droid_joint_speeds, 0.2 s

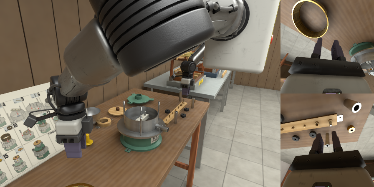R joints 74 71 -125 124 53 -54 -117, 298 -358 98, -1 0 -100, 5 -100 0, 27. L joints 93 96 -123 116 76 -64 56, 306 521 189, -1 0 -100, 53 -85 0, 30. Torso joints 435. Base. Camera -71 789 505, 51 -79 -34, -84 -54 1

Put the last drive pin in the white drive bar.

[-0.14, 0.05, 0.08, -0.12, -0.04, 0.07, -0.06, 0.71, 0.00, 0.00, 0.00, 0.00, 0.00, 0.00, 0.00, 0.68, 0.001, 0.000, 0.000, 0.00]
